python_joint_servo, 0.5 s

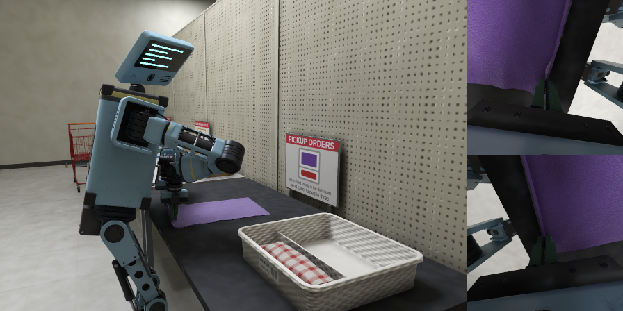R joints 84 25 -124 139 49 -76 37, 148 -113 834, -7 1 -100, 100 -6 -7, 4. L joints 73 29 -112 137 -131 85 21, 163 101 835, -6 0 -100, -100 6 5, 5. Torso joints 498. Base. Camera -140 -1481 1319, 38 91 -16, 92 -39 -1
right.servo_j([1.463, 0.439, -2.172, 2.432, 0.858, -1.322, 0.646])
right.gripper.move(0.004)
left.servo_j([1.276, 0.507, -1.950, 2.390, -2.284, 1.486, 0.362])
left.gripper.move(0.005)
torso.move(0.498)
base.move(0.000, 0.000, 0.000)

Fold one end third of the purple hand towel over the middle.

right.servo_j([1.690, 0.551, -2.004, 2.316, 1.384, -1.229, 0.265])
right.gripper.move(0.007)
left.servo_j([1.472, 0.559, -1.750, 2.254, -1.797, 1.452, 0.086])
left.gripper.move(0.006)
